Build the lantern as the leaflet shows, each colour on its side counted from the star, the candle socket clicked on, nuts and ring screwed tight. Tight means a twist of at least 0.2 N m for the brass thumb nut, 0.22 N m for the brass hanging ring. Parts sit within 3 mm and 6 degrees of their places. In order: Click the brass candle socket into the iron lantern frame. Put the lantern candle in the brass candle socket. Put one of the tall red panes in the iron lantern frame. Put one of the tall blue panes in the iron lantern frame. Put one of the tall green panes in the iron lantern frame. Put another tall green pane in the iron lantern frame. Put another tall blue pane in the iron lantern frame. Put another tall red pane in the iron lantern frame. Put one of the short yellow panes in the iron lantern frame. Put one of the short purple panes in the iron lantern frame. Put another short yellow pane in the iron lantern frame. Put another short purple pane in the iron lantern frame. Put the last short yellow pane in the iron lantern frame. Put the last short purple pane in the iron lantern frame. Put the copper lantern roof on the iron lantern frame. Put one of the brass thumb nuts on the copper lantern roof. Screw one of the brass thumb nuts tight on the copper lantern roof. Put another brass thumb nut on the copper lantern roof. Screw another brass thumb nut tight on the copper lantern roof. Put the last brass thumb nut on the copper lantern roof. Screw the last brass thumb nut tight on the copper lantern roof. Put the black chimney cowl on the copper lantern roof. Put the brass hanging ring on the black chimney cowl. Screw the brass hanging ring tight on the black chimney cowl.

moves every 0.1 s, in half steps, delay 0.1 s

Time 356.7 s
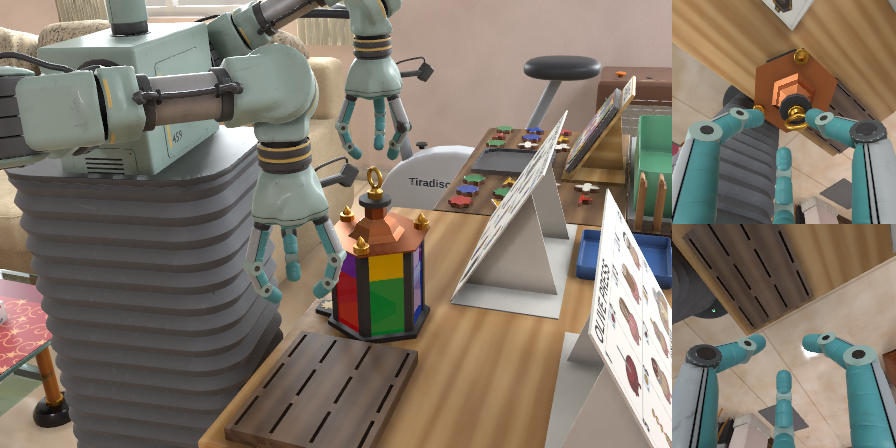C524 R481599437500600500515500401044t500470647i526515647m474515647e415537412 L509582532500600500574500432071t500545647i537478647m463478647e507514602

L469476664t500526500i525486500m475486500
L468482672t500527499i523487500m475486499
L468482672t500520499i519489499m482490499
L468484665t500511500m489494499
L472486637t500504500
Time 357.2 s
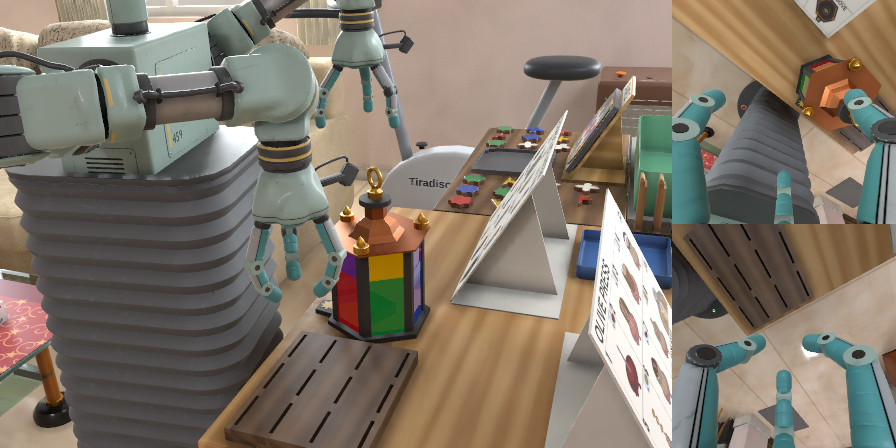C524 R481599438500600500515500401044t500470647i526515647m474515647e415537412 L504578561500600499574499432142t500580646i569460647m431461647e501513635

L477490607m499499500
L486494565
L492496533
hold
hold
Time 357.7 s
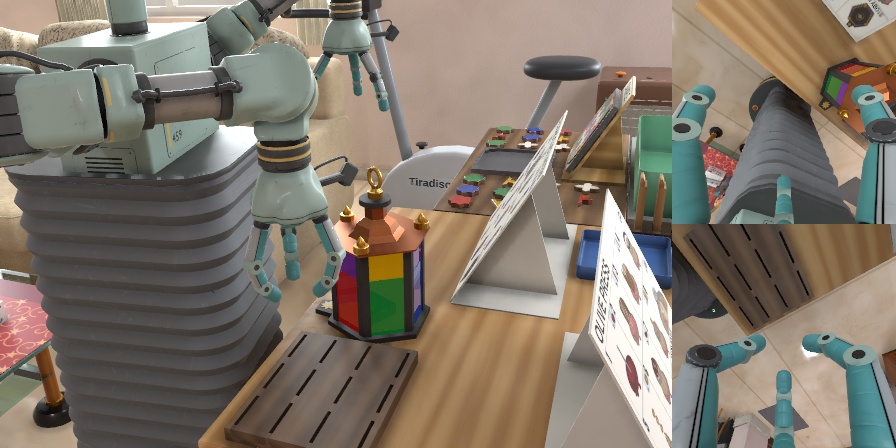C524 R481599438500600500515500401044t500470647i526515647m474515647e415537412 L501577578500600500574500432142t500582647i572459646m429459646e495515648

hold
hold
hold
hold
hold
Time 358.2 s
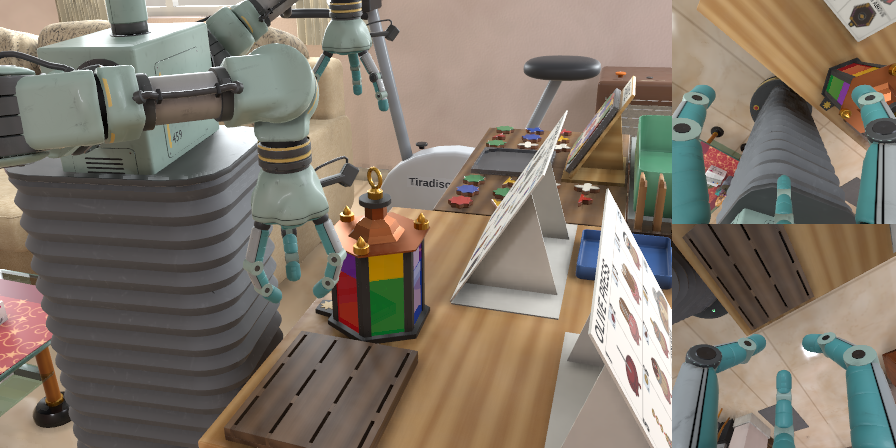C524 R481599437500600500515500401044t500470647i526515647m474515647e415537412 L501577578500600500574500432142t500582647i572459646m429459646e495515648

hold
hold
hold
hold
hold
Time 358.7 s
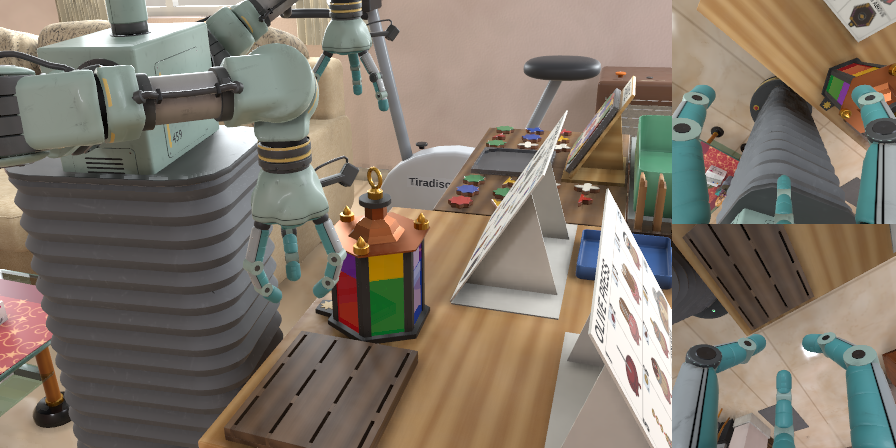C524 R481599437500600500515500401044t500470647i526515647m474515647e415537412 L501577578500600500574500432142t500582647i572459646m429459646e495515648

done
